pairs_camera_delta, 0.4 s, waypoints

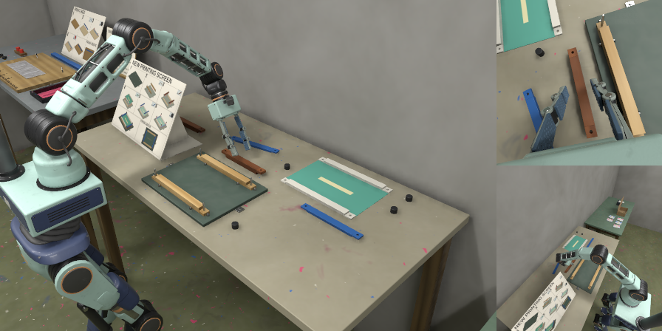R -29 -66 1664, 37 92 13, -74 37 -56, 50. Base. Camera 879, -4 -85 -52

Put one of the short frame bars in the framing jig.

position x=+9 y=+38 z=+14 rotation rx=+0.5 ry=+0.4 rz=-0.2 | base forward=+0 left=+0 turn_left=+0.0
